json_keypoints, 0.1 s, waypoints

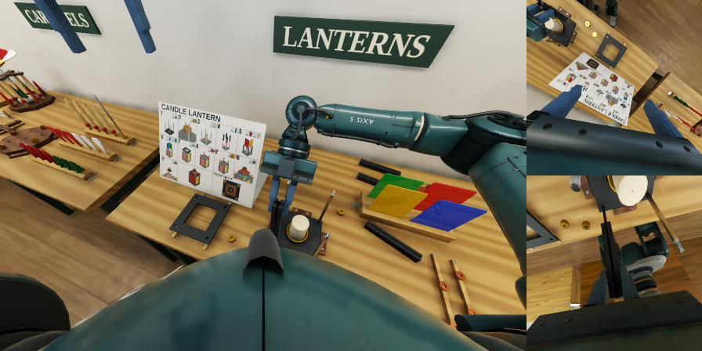R 315 -34 218, -61 22 -76, -34 -94 1, 22. L 462 250 493, 0 0 -100, 0 100 0, 110. Base. Head 0 49. Camera 107 0 565, 66 0 -75, 0 -100 0
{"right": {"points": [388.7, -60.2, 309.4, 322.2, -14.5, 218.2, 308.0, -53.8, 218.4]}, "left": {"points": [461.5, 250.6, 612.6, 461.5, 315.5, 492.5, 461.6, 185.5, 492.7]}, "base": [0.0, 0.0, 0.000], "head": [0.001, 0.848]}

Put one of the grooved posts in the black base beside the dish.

{"right": {"points": [389.9, -61.5, 275.3, 319.5, -24.8, 184.8, 312.5, -44.0, 184.7]}, "left": {"points": [461.8, 250.6, 611.8, 461.8, 315.5, 491.7, 461.9, 185.5, 491.8]}, "base": [-0.1, -0.3, 0.000], "head": [0.000, 0.838]}
